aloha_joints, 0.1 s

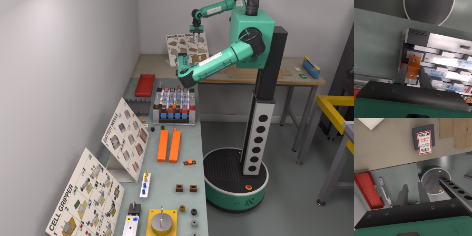R joints 53 103 -61 127 -88 80 116, 358 -507 350, -1 0 -100, -100 0 1, 26. L joints 61 7 -90 94 61 -88 87, 462 -89 149, 0 -1 -100, -1 100 -1, 30. Torso joints 865. Base. Camera 445 1734 1056, 2 -84 -55, -100 -3 1
[1.058, 0.130, -1.564, 1.633, 1.057, -1.536, 1.517, 0.27, 0.919, 1.795, -1.058, 2.212, -1.539, 1.395, 2.022, 0.24, 0.865, 0.000, 0.000, 0.000]

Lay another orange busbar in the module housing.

[1.054, 0.129, -1.567, 1.628, 1.053, -1.532, 1.516, 0.16, 0.919, 1.795, -1.058, 2.212, -1.539, 1.395, 2.022, 0.24, 0.865, 0.000, 0.000, 0.000]
